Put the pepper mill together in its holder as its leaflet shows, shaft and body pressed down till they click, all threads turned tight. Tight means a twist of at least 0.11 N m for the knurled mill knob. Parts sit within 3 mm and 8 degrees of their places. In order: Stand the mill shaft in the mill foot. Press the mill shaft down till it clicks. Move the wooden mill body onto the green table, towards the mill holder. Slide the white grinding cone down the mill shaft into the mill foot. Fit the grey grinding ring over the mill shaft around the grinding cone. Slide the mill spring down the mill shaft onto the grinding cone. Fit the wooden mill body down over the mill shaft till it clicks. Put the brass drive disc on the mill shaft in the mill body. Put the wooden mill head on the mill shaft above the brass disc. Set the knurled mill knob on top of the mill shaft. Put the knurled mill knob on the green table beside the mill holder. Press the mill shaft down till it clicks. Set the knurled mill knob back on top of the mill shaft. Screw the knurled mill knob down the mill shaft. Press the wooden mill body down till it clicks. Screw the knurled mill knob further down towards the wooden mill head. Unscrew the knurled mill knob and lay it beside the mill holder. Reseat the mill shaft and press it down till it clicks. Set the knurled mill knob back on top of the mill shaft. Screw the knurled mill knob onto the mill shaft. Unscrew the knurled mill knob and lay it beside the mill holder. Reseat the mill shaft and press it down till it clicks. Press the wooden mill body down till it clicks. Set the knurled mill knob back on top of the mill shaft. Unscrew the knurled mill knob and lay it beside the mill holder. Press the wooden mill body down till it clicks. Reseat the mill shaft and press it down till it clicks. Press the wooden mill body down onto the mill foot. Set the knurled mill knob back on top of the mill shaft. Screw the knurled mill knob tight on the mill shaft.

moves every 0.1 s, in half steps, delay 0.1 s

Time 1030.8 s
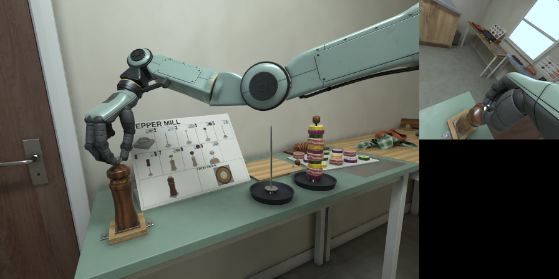C511 R440530372499600500439499420014t520540648i531573649m507573649r486552567e531495367

hold
R500502500
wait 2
Rt503527490i498488496m500486494
Rt502519494i498491498m500490496
Rt500507498i499497499m500497499
Rt499500500i500500499m499500500
Rm500501500
Rt500500499i500501500
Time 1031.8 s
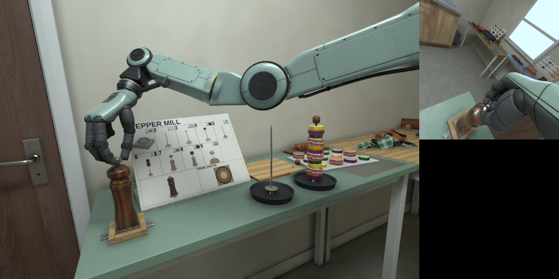C511 R440530372500600500439500420018t520538649i531575649m507575650r486552567e531495367

Rt500500499m500501499
Rt500498499i500503500m500503499
Rt500493500i500507500m500508500r500498503
Rt499491500i500509500m501509500r500497507
Rt499493501i499505501m501505501r501497508
Rt500498501r501498508
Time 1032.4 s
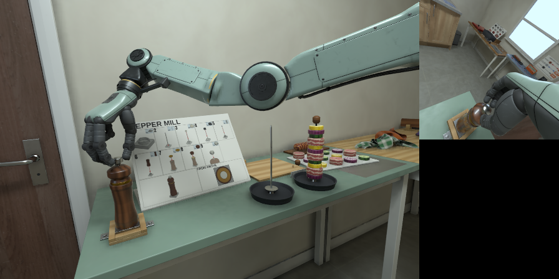C511 R440531372500600500439500420034t520530648i531583649m508583649r486549572e531495367

Ri500499500
Rt500501500r500500504
hold
hold
R500500500500518500500
